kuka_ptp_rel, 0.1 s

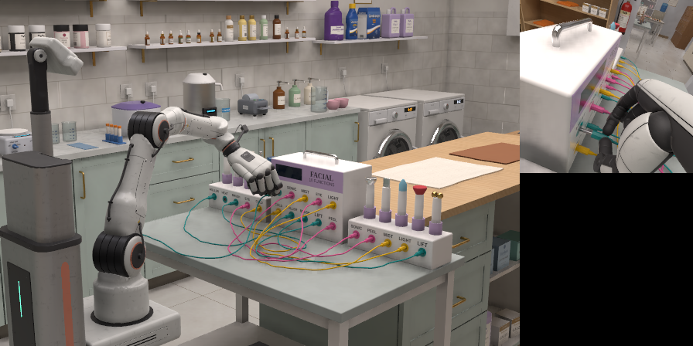R joints -21 22 82 -74 94 102, 711 63 119, 37 -6 -93, -2 -100 6, 0, tips 24 52 155, 27 79 157, 9 64 90, -15 61 80, -32 59 73. Torso joints 309. Base. Camera -1011 -1597 746, 69 69 -22, 70 -71 0

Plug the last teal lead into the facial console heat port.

PTP_REL {A1 0.10, A2 0.41, A3 -0.57, A4 -0.01, A5 0.06, A6 -0.21}
GRIP(0.2)
